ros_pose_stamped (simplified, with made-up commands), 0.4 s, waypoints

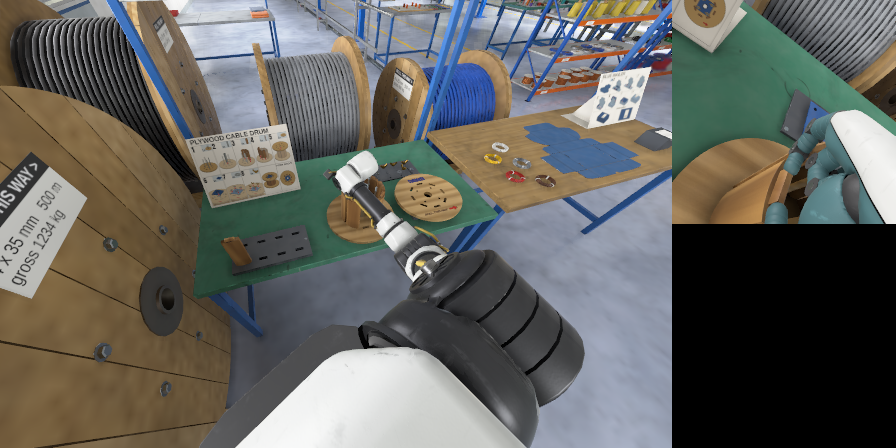R 509 -503 942, 0 2 -100, 89 -45 -1, 14, tips 18 26 107, 19 66 108, 6 45 63, -11 43 56, -22 42 51. Base. Head -41 51. Camera 48 -55 1546, 47 -41 -78, -66 -76 0
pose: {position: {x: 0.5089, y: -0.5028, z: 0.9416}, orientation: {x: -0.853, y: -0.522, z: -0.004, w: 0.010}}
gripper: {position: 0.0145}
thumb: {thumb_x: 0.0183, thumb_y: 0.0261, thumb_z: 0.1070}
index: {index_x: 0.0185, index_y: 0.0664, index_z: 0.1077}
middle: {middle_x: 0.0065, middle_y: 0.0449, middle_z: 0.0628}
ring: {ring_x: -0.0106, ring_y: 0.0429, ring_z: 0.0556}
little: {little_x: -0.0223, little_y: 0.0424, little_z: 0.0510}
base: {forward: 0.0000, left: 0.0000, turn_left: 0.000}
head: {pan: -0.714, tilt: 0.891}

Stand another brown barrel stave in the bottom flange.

pose: {position: {x: 0.5094, y: -0.5023, z: 0.9456}, orientation: {x: -0.853, y: -0.521, z: -0.004, w: 0.011}}
gripper: {position: 0.0204}
thumb: {thumb_x: 0.0180, thumb_y: 0.0209, thumb_z: 0.1077}
index: {index_x: 0.0181, index_y: 0.0705, index_z: 0.1080}
ring: {ring_x: -0.0108, ring_y: 0.0432, ring_z: 0.0552}
little: {little_x: -0.0219, little_y: 0.0423, little_z: 0.0510}
base: {forward: -0.0001, left: 0.0002, turn_left: 0.000}
